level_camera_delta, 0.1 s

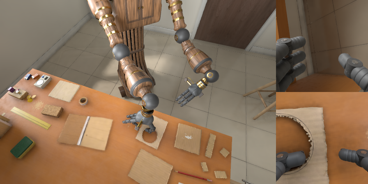R -4 782 266, -19 96 -21, -89 -8 46, 44, tips 0 -31 128, 23 102 129, 0 30 130, -23 102 130. L 261 817 457, -65 70 -30, 47 68 56, 49, tips 0 34 145, 23 -32 146, 0 -32 146, -23 -32 146. Camera 1545, -2 84 55, 100 3 0

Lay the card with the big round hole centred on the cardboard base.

R502512499500500500501t500500500i500500500m500500500r500501498 L501501500500500500501t500500500i500500500m500500500r500500500
